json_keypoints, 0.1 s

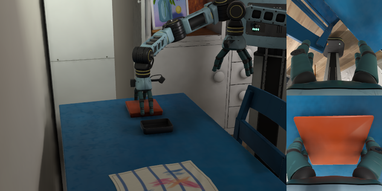R 597 -347 17, 0 0 -100, 71 70 0, 112, tips 19 -80 123, 19 79 123, -19 79 123, -19 -80 123. L 473 -17 194, 0 0 -100, 0 -100 0, 112, tips 19 66 131, 19 -66 131, -19 -66 131, -19 66 131. Camera 1789 467 570, -78 -53 -33, -56 83 -2
{"right": {"points": [597.2, -346.7, 136.8, 550.4, -393.0, 16.8, 644.1, -300.5, 16.9], "thumb": [18.6, -79.6, 122.7], "index": [18.6, 78.6, 123.2], "middle": [-18.6, 78.8, 123.1], "ring": [-18.6, -79.6, 122.8]}, "left": {"points": [473.3, -17.4, 314.4, 473.1, -83.0, 194.3, 473.0, 48.7, 194.5], "thumb": [18.6, 66.1, 131.0], "index": [18.6, -66.1, 131.1], "middle": [-18.6, -66.1, 131.0], "ring": [-18.6, 66.1, 131.0]}}

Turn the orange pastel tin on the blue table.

{"right": {"points": [594.4, -345.0, 134.7, 549.1, -392.7, 14.7, 639.5, -297.0, 14.7], "thumb": [18.6, -71.0, 127.1], "index": [18.6, 64.5, 129.5], "middle": [-18.6, 64.7, 129.3], "ring": [-18.6, -66.2, 129.2]}, "left": {"points": [473.4, -17.8, 314.4, 473.3, -83.4, 194.2, 473.2, 48.3, 194.5]}}
